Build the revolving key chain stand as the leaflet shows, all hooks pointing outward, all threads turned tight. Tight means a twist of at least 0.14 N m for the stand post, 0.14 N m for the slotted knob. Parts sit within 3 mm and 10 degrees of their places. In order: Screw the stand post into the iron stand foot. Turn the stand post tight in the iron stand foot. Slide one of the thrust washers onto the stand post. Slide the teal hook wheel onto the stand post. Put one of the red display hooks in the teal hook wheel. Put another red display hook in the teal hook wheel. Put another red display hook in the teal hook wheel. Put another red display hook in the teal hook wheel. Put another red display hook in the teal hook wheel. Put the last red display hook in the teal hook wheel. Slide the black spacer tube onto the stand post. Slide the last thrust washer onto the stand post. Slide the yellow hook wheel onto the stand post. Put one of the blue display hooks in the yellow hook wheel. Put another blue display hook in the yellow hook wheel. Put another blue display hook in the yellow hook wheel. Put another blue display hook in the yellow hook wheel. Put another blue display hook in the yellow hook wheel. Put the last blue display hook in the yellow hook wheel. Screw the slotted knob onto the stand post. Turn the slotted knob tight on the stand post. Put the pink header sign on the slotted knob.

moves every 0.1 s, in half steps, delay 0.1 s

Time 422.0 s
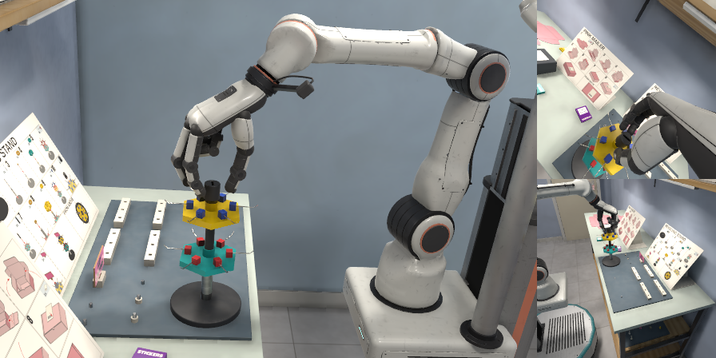C523 R487605492499600499407499464038t522537677i534596678m509596678r486558593l470555585e614553541

R500498504498442500500
R500498502498440500500
R500500504498438498500
R500500504498434498500
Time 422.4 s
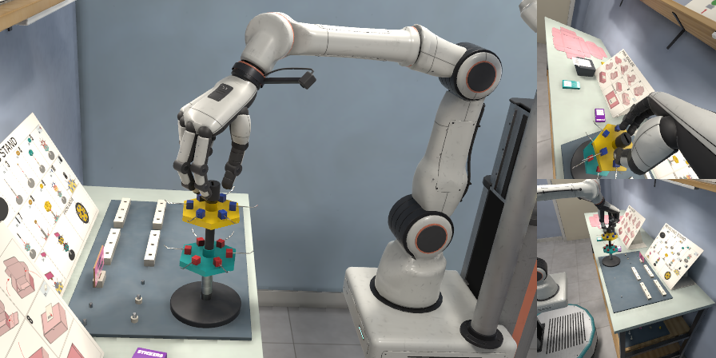C523 R487605493499600499432499427038t522537677i534596678m509596678r486557594l470555585e609552538

R498498504498430498500
R500498504498428498500
R500500504498426498500
R498500504498426496500
